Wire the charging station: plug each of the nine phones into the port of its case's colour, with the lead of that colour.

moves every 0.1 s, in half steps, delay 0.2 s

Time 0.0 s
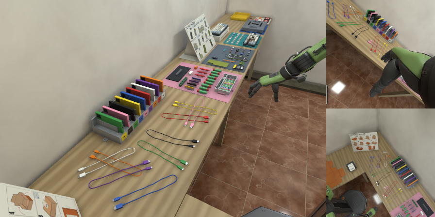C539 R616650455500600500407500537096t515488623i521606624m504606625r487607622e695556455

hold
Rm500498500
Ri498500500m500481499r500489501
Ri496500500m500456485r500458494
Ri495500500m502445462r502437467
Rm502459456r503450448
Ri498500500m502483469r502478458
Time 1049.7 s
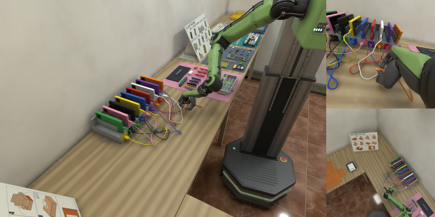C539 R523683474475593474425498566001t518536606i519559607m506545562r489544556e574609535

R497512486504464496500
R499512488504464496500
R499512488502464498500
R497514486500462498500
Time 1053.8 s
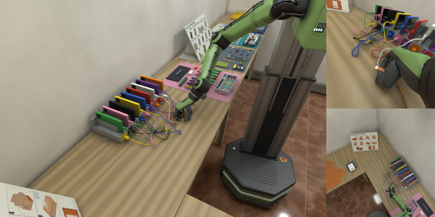C539 R520697467501594466400501502003t520534606i518560607m506545562r489544556e575610535

Ri500501501
hold
Rt498501500m500498512r501497510
Rt498503498i500498499m500498511r501497509
R498502500t500506497i501495498m500500505r500499504
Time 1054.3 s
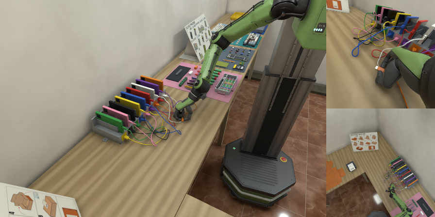C539 R521697467501594466400501502003t519534606i518560607m506545563r489543556e575610535

Rt501509496i502491496m500500497r500500497
R500500500t501510495i502491496m500500497r500500497
Rt501511495i502490495m500500497r500500497
Rt500507497i500493497m500500497r500501497
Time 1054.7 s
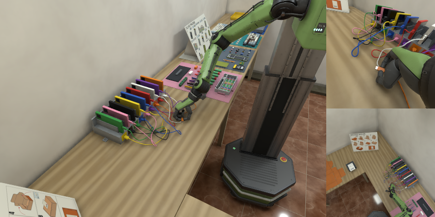C539 R520697467501594466400501502000t518536605i519559607m506543570r490541561e575610535

Rt500504499i499496499m500500497
Rm500500497r500501497
R500498500t500505498i501495498m500500497
R500494500t500507497i501493497m500501498r500501498
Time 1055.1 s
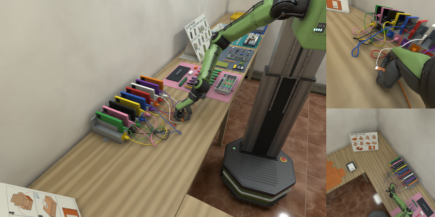C539 R520697467501594466400501502000t518536606i518559607m506543566r490542558e575610535

R500488500t500506497i501494497m500501498r500501499
R500484500498500500500t501505498i501495498m500501499
R502480500m500501499
R502480500
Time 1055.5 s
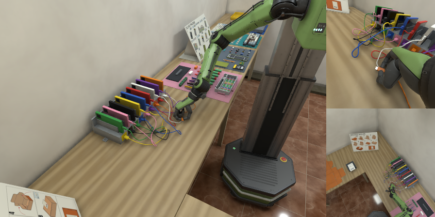C539 R520695467500594465400501502000t517536606i518559608m506544563r490543556e574608536

R500482500
R500486500
R500492500
hold
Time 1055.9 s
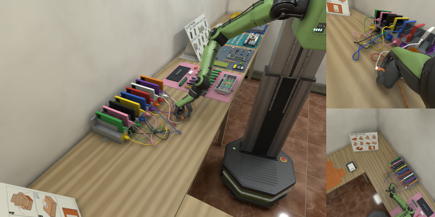C539 R520692467500594465400501502001t518536606i518559608m506545563r490543556e572604538

R500498500500500500500
hold
hold
hold
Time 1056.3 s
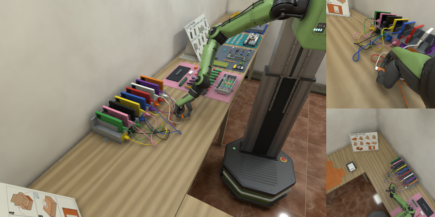C539 R520691467500594465400501502001t518536606i518559608m506545563r490543556e571603538

hold
hold
R500500500
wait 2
R502490502t501508496i502492496m500500501
R506480504t501510495i502490495
R510472505i502490494
R512470505502500500500t501511494
R513472507m500500499
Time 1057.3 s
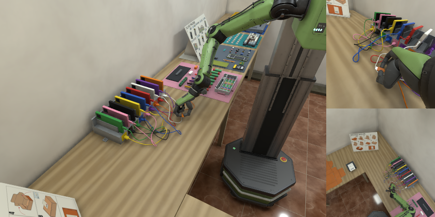C539 R521688467500594465400501502000t517537606i519558608m506545563r490543556e569599539

R510478505502500500500
R506488504
hold
hold
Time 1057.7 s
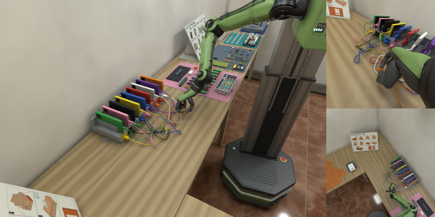C539 R523683468500594466400501502000t517537606i520558607m506545563r490543556e565593540

hold
hold
R494514498500504502500t502510495i500493497
R486528495500510502500t502509495i500494497
R481538491498512502500t502508495i500495498
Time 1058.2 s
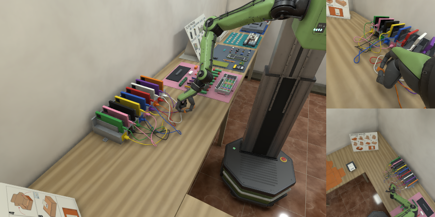C539 R523684468500594466400501503000t517537606i520558607m506545562r490543556e566594540

R481540489496512500500i500495498
R483536491t502507496
R487528493i500496499
R494520496502500500500
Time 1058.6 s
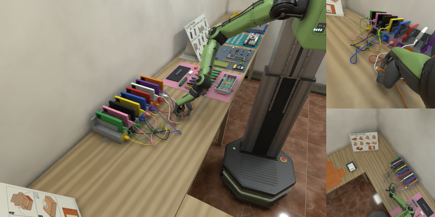C539 R519692467497594465401501511000t517537606i519558607m506545562r490543556e573606536

R498512498
Rt502506496
R500500500
R500500500
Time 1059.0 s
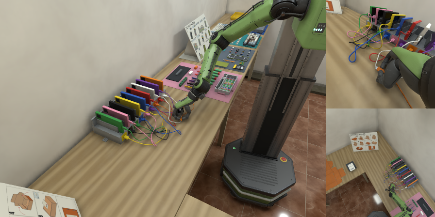C539 R518695466497594466401501511000t518537606i518558607m506545562r490543556e574609534

hold
hold
R502502498t501506496
R502504498
R502504500
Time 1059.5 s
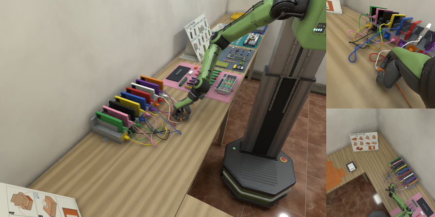C539 R518695466497594466401501511000t518536606i518558608m506545562r490543556e574610534

R502504500
hold
hold
hold
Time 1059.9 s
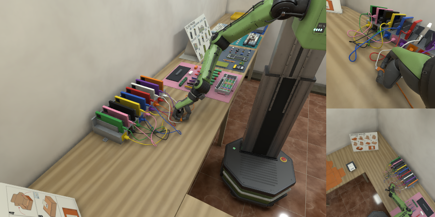C539 R519696466498594466401501511000t518536606i518558607m506545562r490543556e575610534

Rt500503498i500498499
Rt500500501i500499500
Rt500498500i500502500
Rt500498500i500503500
hold
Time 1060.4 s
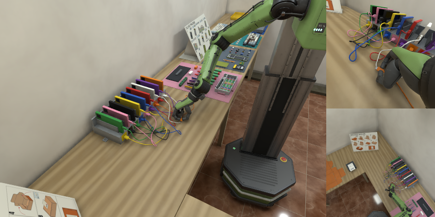C539 R519696466498594466401501511001t518536607i518558608m506545562r490543556e575610534

R500500500t500499500
hold
hold
hold
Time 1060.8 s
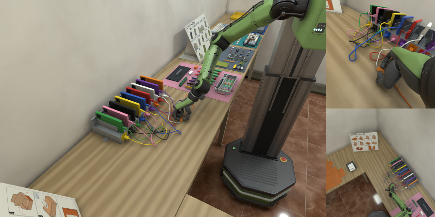C539 R518696466498594466401501511004t518534606i518561607m506545562r490543556e575610534

hold
hold
R502500500
R502500500502500500500
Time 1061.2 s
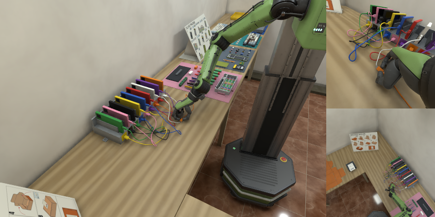C539 R518696466498594466401501511004t518534606i518561607m506545562r490543556e575610534

R504500500
hold
R502500500
hold
hold
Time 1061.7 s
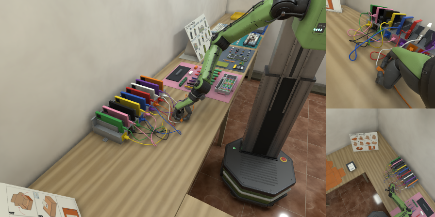C539 R519696466498594467401501511004t518534606i518561607m506545562r490543556e575610534

hold
hold
R502500500t499505500i500496500m500498512r500497510
R504500500
Rt500500499i499500500
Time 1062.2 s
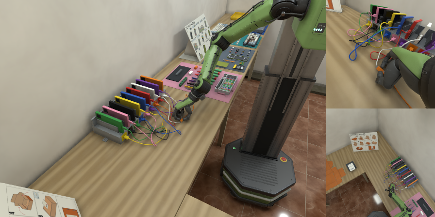C539 R519696466498594467401501511003t518534607i518560608m506544565r490542558e575610534

Rt501503497i501497498m500501501r500500502
Rt501508495i501493496m500500497r500500497
Rt501511495i502490495
Rt501510495m500500497r500500497
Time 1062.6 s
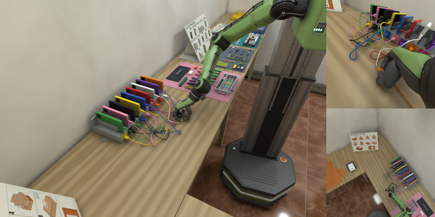C539 R519696466498594467401501511001t518535606i518559607m507543572r490540565e575610534

Rt502511494m500500497r500500497
Rm500500497
Rt502512493i501494498m500500497r500501497
R502496500m500500497r500501497
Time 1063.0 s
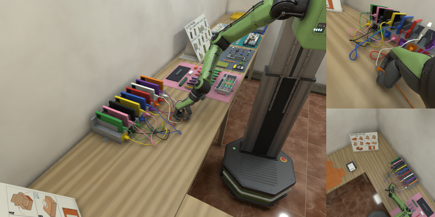C539 R519696466498594467401501511000t517536607i519556605m507543569r490540560e575610534

R502492500
R504488500t502512493m500500497r500501498
R504488500
R506490500
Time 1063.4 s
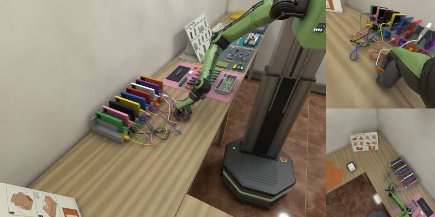C539 R520695466498594467401501511000t517537607i519556605m507543565r490541557e575609535

R506492500i501493499m500501499r500501499
hold
hold
Rt502512493i501492497m500501499
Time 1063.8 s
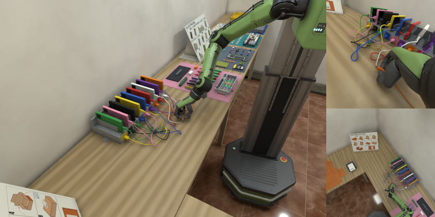C539 R521693466498594467401501511000t518538606i519556607m507544563r490543556e574608536

hold
hold
hold
R512500497502508498500
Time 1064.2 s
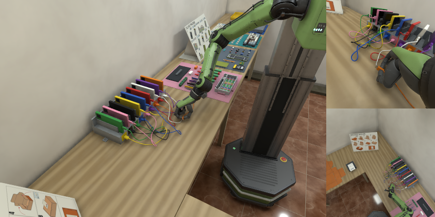C539 R521693466498594467401501511000t518538606i519556607m507545562r490543556e574608536

R524502494506516498500
R527508490508518495500
R525514490508516495500
R518514495506510496500
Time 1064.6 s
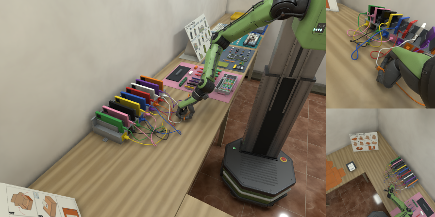C539 R524694465497595470402502519000t518538606i519556607m507545562r490543556e576611534

R510512499
R504510500502500498500
R502508500
hold
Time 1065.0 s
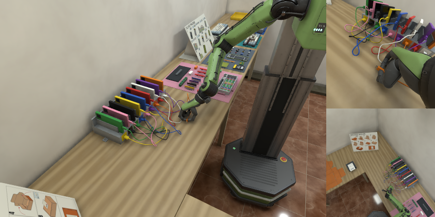C539 R527697465497596473403504524000t518538606i519556607m507545562r490543556e579615532

hold
hold
hold
R500502500
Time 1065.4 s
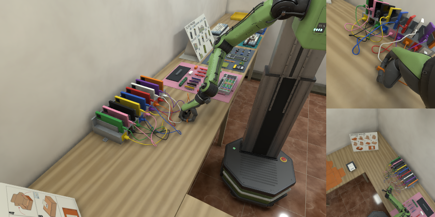C539 R527697464498596473403504524000t518538606i519556607m507545562r490543556e579615532

hold
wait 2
Rt501506497i500496499
R500502502t500500501i500499500
Rt500498500i500501500
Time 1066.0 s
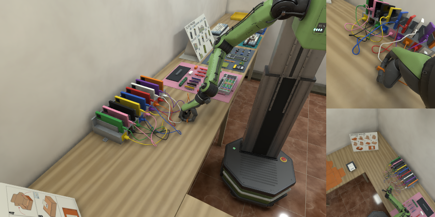C539 R527697464498596473403504524000t518538606i519556607m507545562r490543556e579615532

Rt500497500i500503500
Ri500503500
Rt500498500
hold
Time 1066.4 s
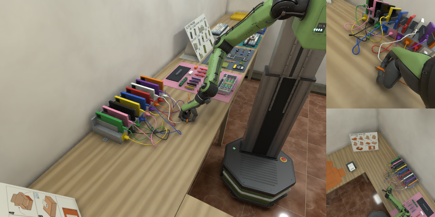C539 R527697465498596473403504524001t518536606i519558607m507545562r490543556e579615532

Rt500498500i500501500
hold
hold
R500500500498504500500
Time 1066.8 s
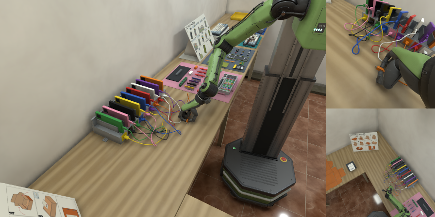C539 R527697465498596473403504523003t518534606i519559607m507545562r490543556e579615532

R500500498494508498500
R500500498492510499500
R498500500492508499500
R500500500494504498500
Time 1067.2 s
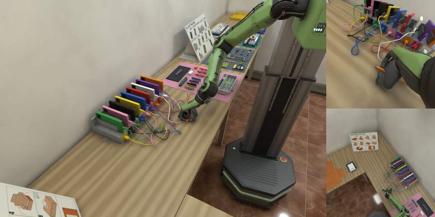C539 R527697464497595469404506528003t518534606i519559607m507545562r490543556e579615532

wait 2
R500500500500500500500
hold
Ri499501500
Rt500504500i500498501m500499512r500497510
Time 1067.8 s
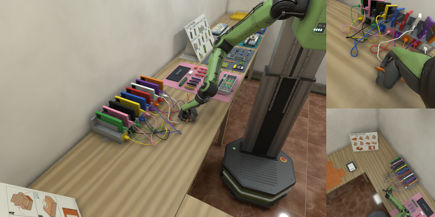C539 R527697464497594467405507529003t518534606i519560607m507545562r490543556e579615533

Rt500505500i500497501
Ri500496501
Rt500500501i500496501
Rt500502498i500496498m499500500r500501500
Rt501509494i502491494m500500497r500500497
